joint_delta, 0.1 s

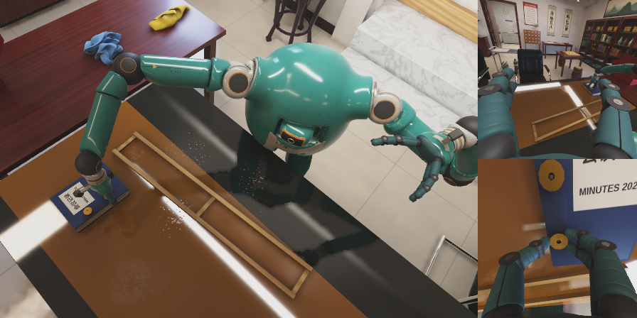R joints 58 101 -67 81 -73 63 -57, 399 -613 820, -1 -1 -100, -63 -77 1, 19, tips 0 -18 145, 12 18 146, -12 17 146. L joints 50 66 31 136 -81 62 -70, 390 172 1281, 58 -81 -7, -81 -58 6, 126, tips 0 75 145, 12 -74 147, -12 -74 147. Torso joints 434. Base. Camera 808 -193 1904, -51 1 -86, -14 99 9

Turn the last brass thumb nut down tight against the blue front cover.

R501498501497499503779485t500513495i500490496m500489496 L500500501500500500500500 B500500500
